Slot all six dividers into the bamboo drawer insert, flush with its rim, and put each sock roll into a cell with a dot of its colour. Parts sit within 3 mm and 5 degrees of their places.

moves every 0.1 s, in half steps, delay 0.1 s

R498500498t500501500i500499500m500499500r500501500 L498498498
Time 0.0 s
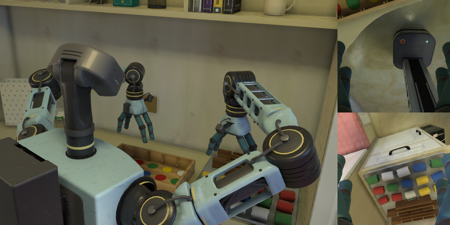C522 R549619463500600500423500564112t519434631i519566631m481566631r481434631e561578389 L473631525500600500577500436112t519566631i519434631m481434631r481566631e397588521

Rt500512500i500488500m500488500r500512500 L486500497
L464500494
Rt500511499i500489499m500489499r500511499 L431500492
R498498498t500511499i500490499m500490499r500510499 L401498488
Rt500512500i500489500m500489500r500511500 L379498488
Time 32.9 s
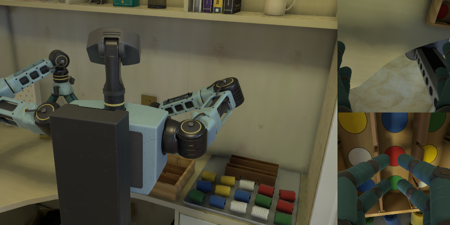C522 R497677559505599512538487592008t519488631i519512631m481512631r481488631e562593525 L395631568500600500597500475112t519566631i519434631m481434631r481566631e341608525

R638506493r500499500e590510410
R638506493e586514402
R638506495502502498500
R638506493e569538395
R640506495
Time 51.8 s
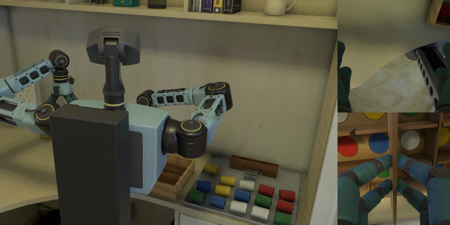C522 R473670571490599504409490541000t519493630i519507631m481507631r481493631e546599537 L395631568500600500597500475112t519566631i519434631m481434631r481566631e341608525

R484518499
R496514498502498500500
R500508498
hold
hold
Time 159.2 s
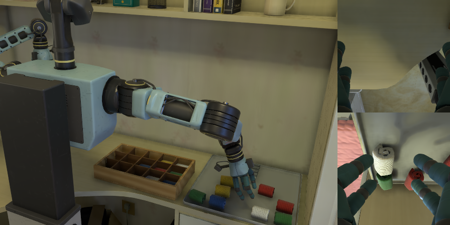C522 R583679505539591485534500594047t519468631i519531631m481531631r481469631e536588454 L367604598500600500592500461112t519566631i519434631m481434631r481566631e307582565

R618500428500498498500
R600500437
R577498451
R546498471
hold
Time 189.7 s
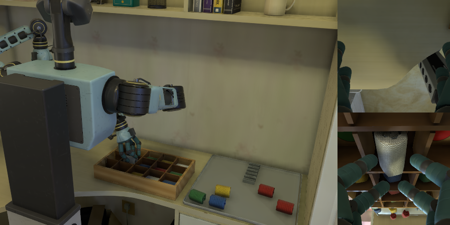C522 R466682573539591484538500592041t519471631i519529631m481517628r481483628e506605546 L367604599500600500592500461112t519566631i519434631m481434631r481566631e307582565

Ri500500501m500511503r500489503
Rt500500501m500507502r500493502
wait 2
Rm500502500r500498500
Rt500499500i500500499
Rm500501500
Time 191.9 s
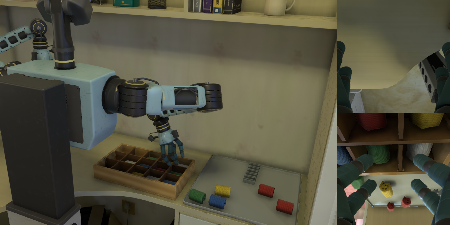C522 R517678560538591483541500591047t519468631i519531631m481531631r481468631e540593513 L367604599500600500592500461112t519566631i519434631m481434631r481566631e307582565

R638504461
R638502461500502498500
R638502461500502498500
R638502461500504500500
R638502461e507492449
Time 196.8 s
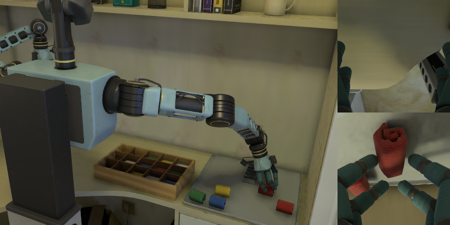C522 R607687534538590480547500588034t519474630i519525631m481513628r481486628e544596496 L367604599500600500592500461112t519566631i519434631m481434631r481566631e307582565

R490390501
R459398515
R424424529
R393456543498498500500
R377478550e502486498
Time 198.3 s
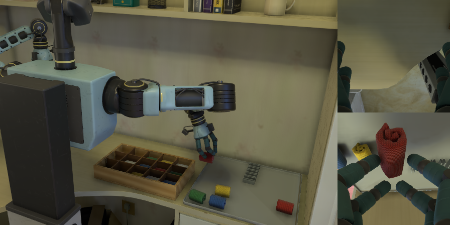C522 R542668561539590482543500590031t519477630i519524631m481510627r481488627e543587504 L367604599500600500592500461112t519566631i519434631m481434631r481566631e307582565

R365498551500496502500
R367498553e456506599
R367498551
R367498553500498500500
R367498551
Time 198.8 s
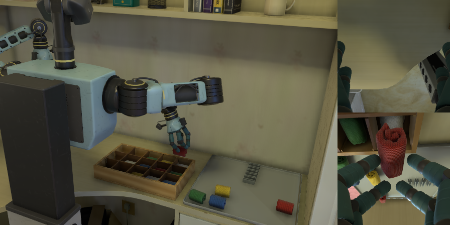C522 R514667573539590482541500591031t519477630i519524631m481510627r481488627e534589524 L367604599500600500592500461112t519566631i519434631m481434631r481566631e307582565

R367498553500496502500
R369498553e417516586
R369498551e411512580
R373498550502498502500
R379498546502496502500
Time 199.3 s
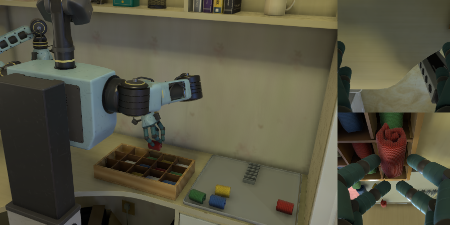C522 R487667584539590482540501592030t519477630i519524631m481510627r481488627e517593543 L366604599500600500592500461112t519566631i519434631m481434631r481566631e307582565

R404504536
R433510524
R463516512
R484518505
R496514500
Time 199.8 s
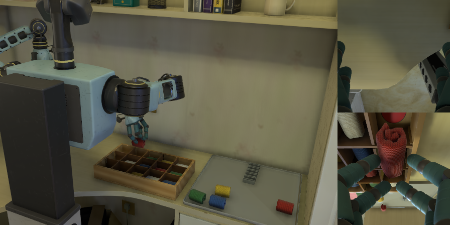C522 R472669590539591483539500592030t519477630i519524631m481510627r481488627e504596549 L366604599500600500592500461112t519566631i519434631m481434631r481566631e307582565

R500508498i500485495
R500502498
hold
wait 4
R504498496
R506498496
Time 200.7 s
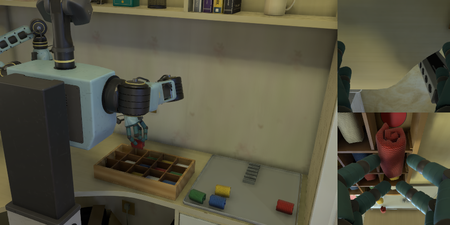C522 R472671590539591484538500592030t519477630i519523630m481510627r481488627e504597549 L367604599500600500592500461112t519566631i519434631m481434631r481566631e307582565

hold
hold
hold
hold
R500516498
R500534498
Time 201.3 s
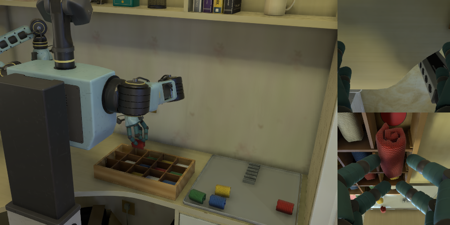C522 R473670590539591484538500592030t519477630i519523630m481510627r481488627e505597549 L367604599500600500592500461112t519566631i519434631m481434631r481566631e307582565

R500548496
R500554496
R500546496e480518505
R502536498t500506499i500489497e486512503
R502520498t500502500i500496499
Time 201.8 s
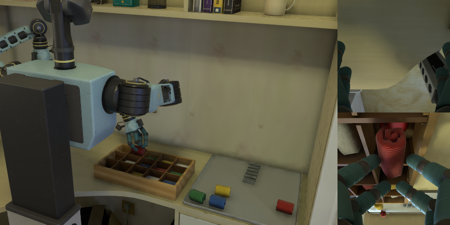C522 R473680590539591483539500592030t519477630i519523630m481510627r481488627e502601549 L367604599500600500592500461112t519566631i519434631m481434631r481566631e307582565

Rt500499500i500501500m500501500r500499500
Rt500497499i500503500m500503500r500497500
Rt500496500i500505500m500506501r500494501
Rt500495500i500506500m500513502r500488502
Ri500504500m500514503r500488503
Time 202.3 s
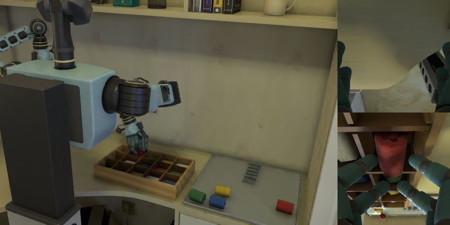C522 R473682590539591484538500592039t519473631i519527631m481514627r481485628e501602549 L367604599500600500592500461112t519566631i519434631m481434631r481566631e307582565

Rt500499501i500501501m500511503r500490503
Rm500507502r500493502
Rm500504501
hold
hold
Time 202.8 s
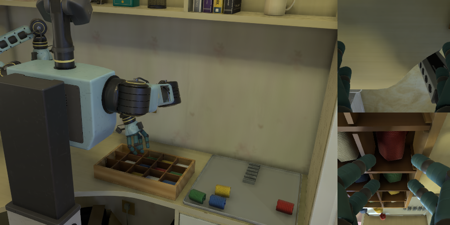C522 R473682590539591484538500592041t519471631i519529631m481528631r481472631e501602549 L366604599500600500592500461112t519566631i519434631m481434631r481566631e307582565

R505480492t500497500i500504500m500504500r500496500
R515464481t500496500
R539464453500504498500
R563478428500506498500t500499500i500501500
R582492406500508500500
R590500398498508500500e598482433
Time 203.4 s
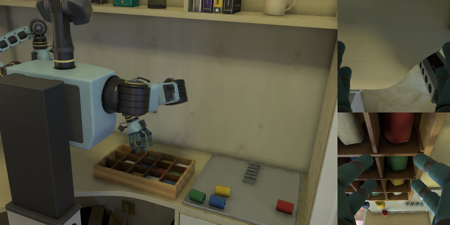C522 R479677582539591484540499592048t519468631i519532631m481531631r481469631e514598543 L366605599500600500592500461112t519566631i519434631m481434631r481566631e307582565

R591504394498508500500
R591504394498510500500
R589504394498510500500
R591506394498510500500
R591506392498508498500e567482397
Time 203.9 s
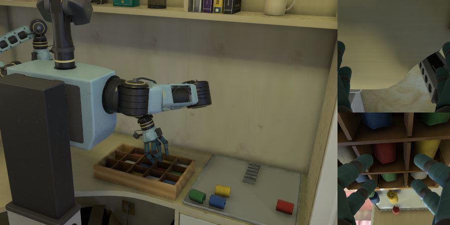C522 R498678561537591481545500589048t519468631i519532631m481531631r481468631e533595525 L366604599500600500592500461112t519566631i519434631m481434631r481566631e307582565

R591506392498508498500e559480392
R589506394498508500500
R589506394498508500500
R587506394498508500500
R586506398500508498500
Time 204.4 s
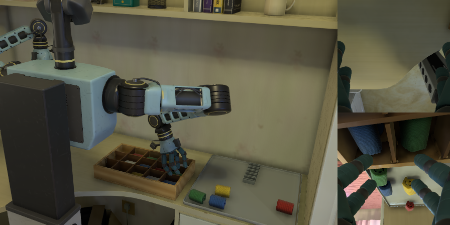C522 R517679539536591479550500586048t519468631i519532631m481531631r481468631e544591499 L367604599500600500592500461112t519566631i519434631m481434631r481566631e307582565

R573504415500508498500
R556502434
R533500460
R515500481
hold
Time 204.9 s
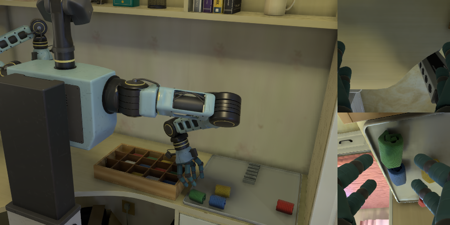C522 R530680525536591478554500584048t519468631i519532631m481531631r481468631e545591481 L367604598500600500592500461112t519566631i519434631m481434631r481566631e307582565

hold
hold
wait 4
R498500498
hold
hold
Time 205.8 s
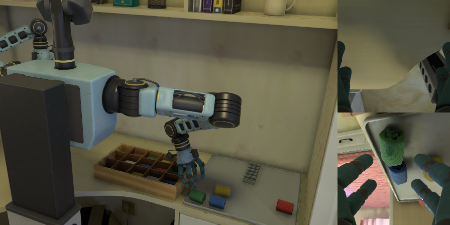C522 R530680525536590477554500584048t519468631i519532631m481531631r481468631e545591481 L367604599500600500592500461112t519566631i519434631m481434631r481566631e307582565

hold
R511512491
R523524484500502500500
R533536480e497512480
R535542478e497516478
R527542482e497516488
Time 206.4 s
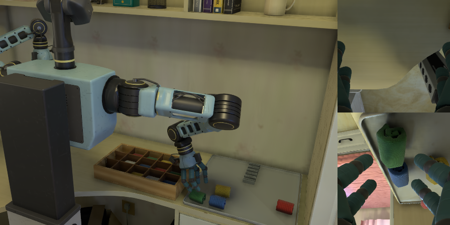C522 R534685522536590477554500584048t519468631i519532631m481531631r481468631e544592479 L367604599500600500592500461112t519566631i519434631m481434631r481566631e307582565

R517538487e500510498
R508524493
hold
R500504498
Rt500506500i500494500m500495500r500506500
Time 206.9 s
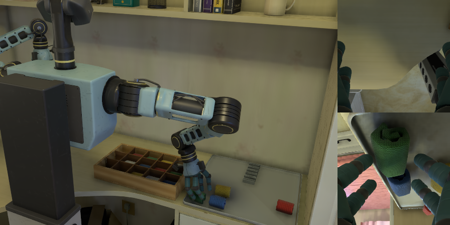C522 R536690521536590477554500584048t519468631i519532631m481531631r481468631e544594479 L367604599500600500592500461112t519566631i519434631m481434631r481566631e307582565

Rt500502499i500497499m500498500r500503500
Rt500506499i500491498m500492499r500508499
Rt500508498i500487497m500488498r500511497
Rt500509498i500486497m500488497r500512497
Rt500510498i500485497m500490498r500510498
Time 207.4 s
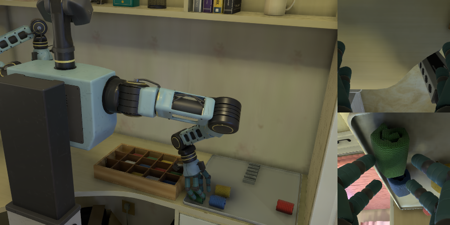C522 R536690521536590477554500584040t519472631i519528631m481520629r481480629e544594479 L367604599500600500592500461112t519566631i519434631m481434631r481566631e307582565

R500498498t500511498i500485497
Rr500504499
hold
hold
hold
R500476498
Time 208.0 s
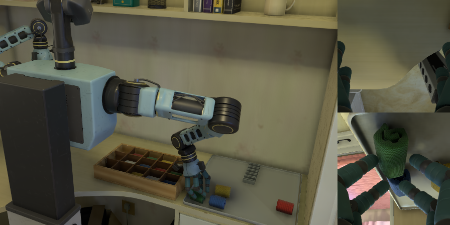C522 R536690520536591477554500584036t519475631i519526631m481514628r481487628e544594479 L367604599500600500592500461112t519566631i519434631m481434631r481566631e307582565

R500448500
R498412500
R490390503
R461398517500498500500
R426424531500496500500
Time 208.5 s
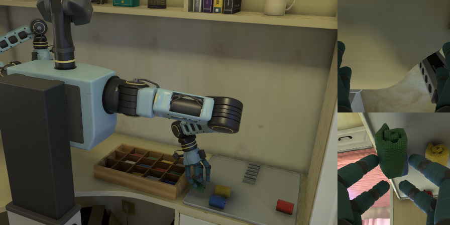C522 R535674521535591478554499584034t519475630i519525631m481514628r481487628e543590471 L367604598500600500592500461112t519566631i519434631m481434631r481566631e307582565

R395456547498492500500
R379478556498492500500e511510634
R371492557498492500500e500514654
R369496557500492500500t500509498i500485496m500497499r500503500e484516661
R367496555500492500500
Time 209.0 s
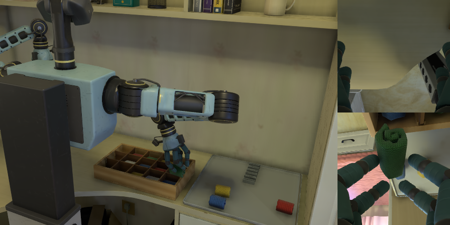C522 R511668533537590479549500587033t519476630i519525631m481514628r481487628e544592496 L367604599500600500592500461112t519566631i519434631m481434631r481566631e307582565

R367496555500492502500
R367498557500492502500
R367498557500492502500
R365498557500490502500e407516634
R367498557500490502500e394500627
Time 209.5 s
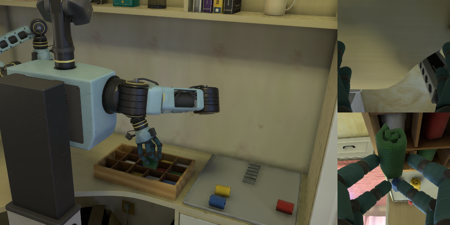C522 R484668545539590481544500590031t519476630i519524631m481512627r481489628e531598527 L367604599500600500592500461112t519566631i519434631m481434631r481566631e307582565

R369498557502492502500e389484615
R379498552502492502500e390482595
R402502540e408490568
R432510529
R461516515502498502500
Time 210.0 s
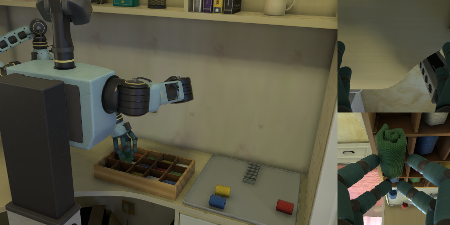C522 R461668556540590483539500592031t519477630i519524631m481511627r481490628e510596546 L366605599500600500592500461112t519566631i519434631m481434631r481566631e307582565

R482520505
R494516500
hold
hold
hold
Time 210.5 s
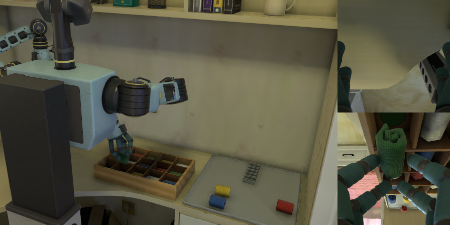C522 R458671557539591484539500592031t519477630i519524631m481511627r481490628e508598547 L366604599500600500592500461112t519566631i519434631m481434631r481566631e307582565

hold
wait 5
R502516498
R502534496
R502548496
R502550496500498500500
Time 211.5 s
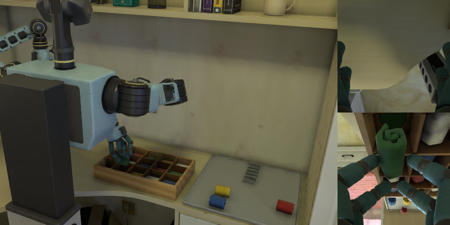C522 R459675557539591484539500592031t519477630i519524631m481511627r481490628e507600547 L366604599500600500592500461112t519566631i519434631m481434631r481566631e307582565

R502544498
R502534496t500506499i500489497
R500522498t500502500i500496499
R500510496t500499500i500501500m500501500r500499500
Rt500497500i500503500m500503500r500497500
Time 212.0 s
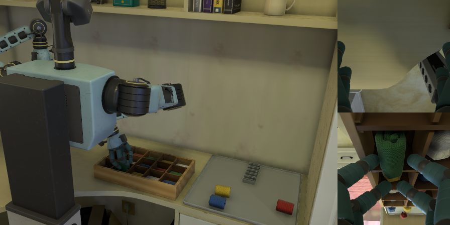C522 R459682556539590484538500592033t519475631i519525631m481512627r481489628e506604547 L366604599500600500592500461112t519566631i519434631m481434631r481566631e307582565

Rt500495500i500505500m500506501r500494501
Rt500495500i500505500m500512502r500487502
Rt500497500i500503500m500512503r500486503
Rt500499500i500501500m500510502r500489502
Rm500507502r500493501
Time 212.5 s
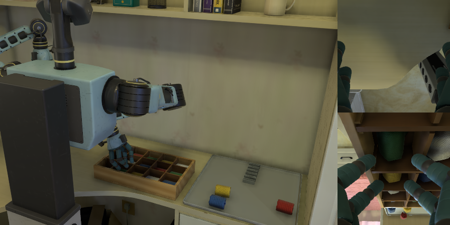C522 R459682556539591484538500592042t519471631i519529631m481524630r481475630e506604547 L367604599500600500592500461112t519566631i519434631m481434631r481566631e307582565

Rt500499501r500496501
hold
hold
R510480495t500495500i500502500m500504500r500497500
R524464492t500494500r500497500
R557464484t500497500i500502500
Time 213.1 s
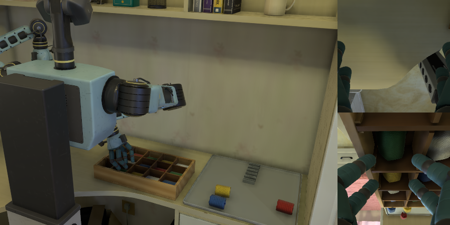C522 R459681556539591484538500592043t519470631i519529631m481529631r481471631e506604546 L366605599500600500592500461112t519566631i519434631m481434631r481566631e307582565

R593478476500498500500t500501500e579464459
R620492470e592462442
R630500467498496500500e597464427
R634502465498496500500e591466418
R634504467e586470408
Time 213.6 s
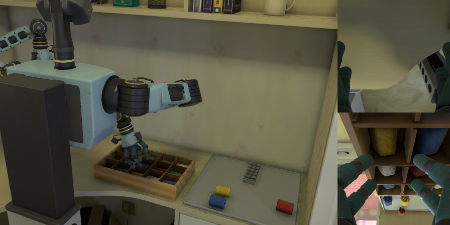C522 R480677552539591485536500593047t519468631i519531631m481532631r481469631e526595534 L367604599500600500592500461112t519566631i519434631m481434631r481566631e307582565

R634504467500496498500e580468401
R634504467e569472395
R634504467500496498500e563482384
R634504465e552492376
R634506465500496500500e542502369
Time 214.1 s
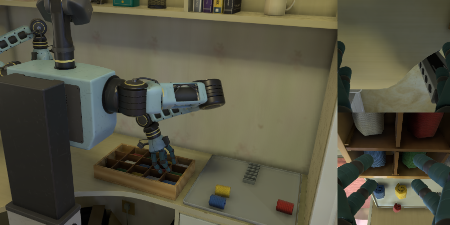C522 R508678545539591486534500594047t519468631i519531631m481532631r481469631e541590511 L367604599500600500592500461112t519566631i519434631m481434631r481566631e307582565

R634506465500496498500e530502374
R634506465500496498500e518500383
R636506467500496498500
R634504467
R630504467500496498500
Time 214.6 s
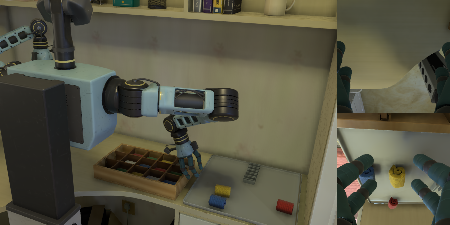C522 R536679539539591487532500595047t519468631i519531631m481532631r481469631e545590486 L367604598500600500592500461112t519566631i519434631m481434631r481566631e307582565

R610502473
R585502478
R551500487
hold
hold
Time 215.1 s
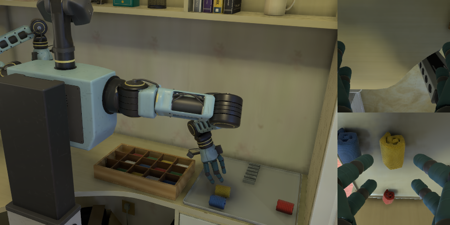C522 R555680534539591487530500595047t519468631i519531631m481532631r481469631e544590477 L367604598500600500592500461112t519566631i519434631m481434631r481566631e307582565

hold
hold
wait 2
R498500500
hold
hold
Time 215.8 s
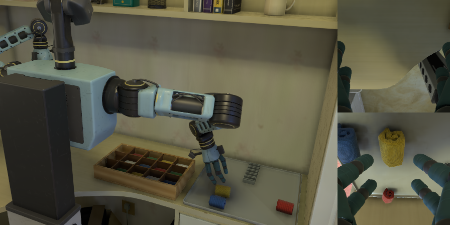C522 R555680534540591487530500595047t519468631i519531631m481532631r481469631e544590477 L367604598500600500592500461112t519566631i519434631m481434631r481566631e307582565

hold
R512510493
R525522490500498500500
R535534486
R537542486
R529542488
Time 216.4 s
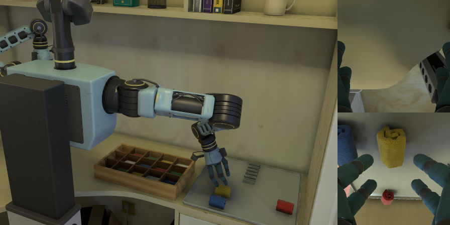C522 R559684533540591487530501596047t519468631i519531631m481532631r481469631e544590478 L367604598500600500592500461112t519566631i519434631m481434631r481566631e307582565

R520538493
hold
R504512498
R500502498
Rt500506500i500494500m500494500r500506500
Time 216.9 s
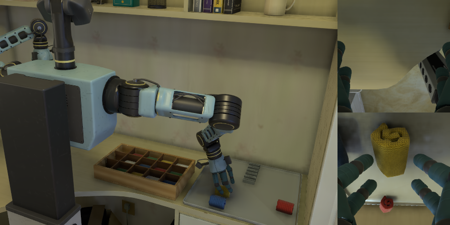C522 R563690532540591487529501596047t519468631i519531631m481532631r481469631e544592480 L367604599500600500592500461112t519566631i519434631m481434631r481566631e307582565

Rt500502500i500498500m500498500r500503500
Rt500505499i500492499m500493499r500508499
Rt500508498i500487497m500489498r500511497
Ri500486497m500488497r500511497
Rt500510498i500485497m500489498r500510498
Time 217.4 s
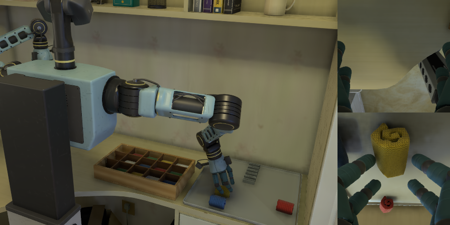C522 R563690532540591487529500596041t519472631i519528631m481522630r481479630e544592480 L367604599500600500592500461112t519566631i519434631m481434631r481566631e307582565

Rt500511498i500485497
Rm500496499r500504499
hold
hold
R500476498
R500446498
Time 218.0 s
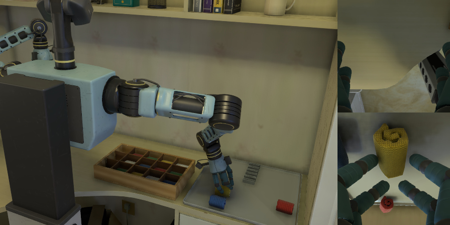C522 R563690532540591487529501596035t519475631i519526631m481514628r481487628e544591479 L367604599500600500592500461112t519566631i519434631m481434631r481566631e307582565

R498410500
R490388503
R457398515
R422426531500502498500
R391458545
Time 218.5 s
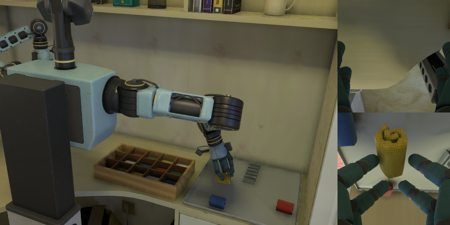C522 R559672533540591488529500596033t519475631i519525631m481514628r481487628e543589472 L367604598500600500592500461112t519566631i519434631m481434631r481566631e307582565

R373480552500504500500
R367492555500504500500
R365498553e504500616
R365498553500504500500t500510498i500485496m500497500r500503500
R365498553
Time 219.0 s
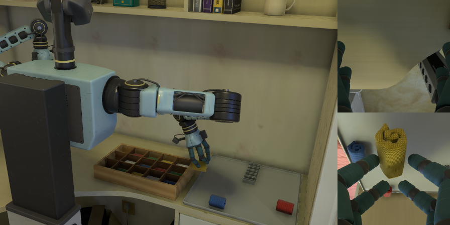C522 R536668543541590487531500595033t519476631i519525631m481514628r481487628e545589487 L367604599500600500592500461112t519566631i519434631m481434631r481566631e307582565

R363498553500504502500
R363498555500504502500
R363498555e446518632
R365498555500504502500e436516626
R365498555t500507498i500486496m500501500r500499500
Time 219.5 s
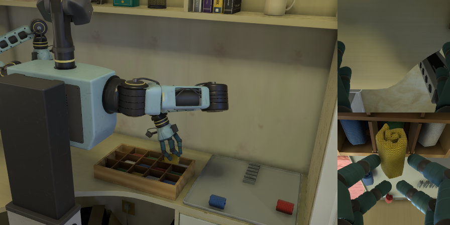C522 R505668556541590486534500594031t519477631i519524631m481511628r481489628e536592520 L367604599500600500592500461112t519566631i519434631m481434631r481566631e307582565

R365498553i500487496
R365498553500502502500m500502501
R365498553502504502500r500499501
R365498553i500487496e391520583
R367498553502504502500i500486496m500500499e387514574
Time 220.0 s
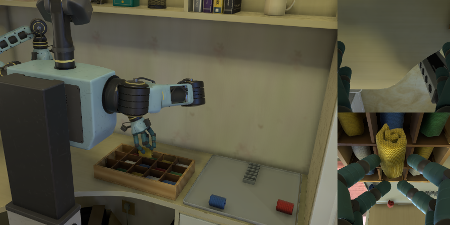C522 R477668568540590484536500593031t519477631i519524631m481512628r481488628e517598542 L367604599500600500592500461112t519566631i519434631m481434631r481566631e307582565

R369498553
R377500550
R402504538502502502500r500501499
R432510527
R463516516t500508498i500485496m500499500r500502499
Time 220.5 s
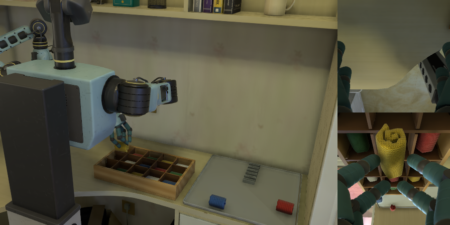C522 R452668579540590483538500592031t519477631i519523631m481512627r481488628e494601552 L366605599500600500592500461112t519566631i519434631m481434631r481566631e307582565

R482520507
hold
Ri500486496
hold
hold
